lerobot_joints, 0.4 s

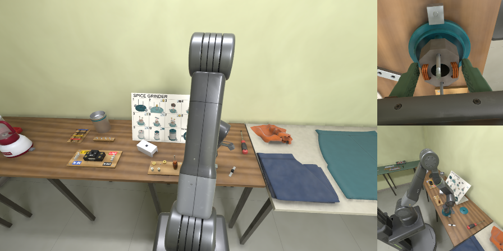R joints 8 42 104 23 38 -117, 439 -62 62, 1 24 -97, -100 0 -1, 64. Torso joints 487. Base. Camera -83 3 738, 76 3 -64, 4 -100 0
{"j1.pos": 8.4, "j2.pos": 42.0, "j3.pos": 104.0, "j4.pos": 23.2, "j5.pos": 38.0, "j6.pos": -117.1, "grip.pos": 58, "t1.pos": 487.0, "forward.pos": 0.0, "left.pos": 0.0, "turn_left.pos": 0.0}

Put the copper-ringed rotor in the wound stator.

{"j1.pos": 7.9, "j2.pos": 35.7, "j3.pos": 103.9, "j4.pos": 20.5, "j5.pos": 43.9, "j6.pos": -113.0, "grip.pos": 21, "t1.pos": 487.0, "forward.pos": 0.1, "left.pos": 0.0, "turn_left.pos": 0.0}
